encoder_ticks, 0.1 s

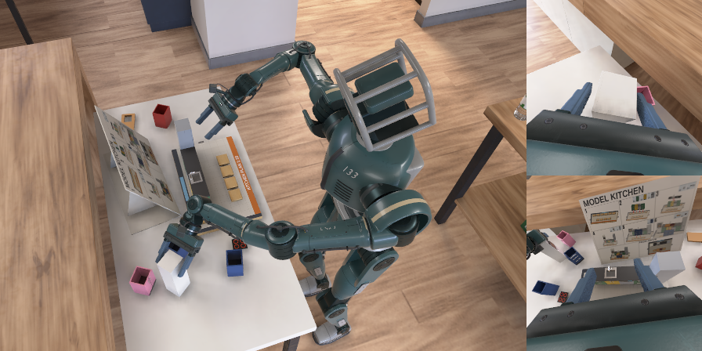R joints 122 100 -115 132 -113 52 29, 443 -367 306, 76 12 -63, 17 -99 1, 68. L joints 80 -11 -103 42 -142 85 106, 658 32 164, 62 52 -59, 65 -76 1, 76. Torso joints 486. Base. Camera 589 669 1411, -20 -57 -80, -95 31 2
3431,3186,740,3547,762,2641,2380,68,2956,1920,872,2531,427,3013,3249,76,486,0,0,2048

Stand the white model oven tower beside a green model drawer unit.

3431,3186,740,3547,762,2641,2380,68,2956,1920,872,2532,427,3014,3249,36,486,0,0,2048
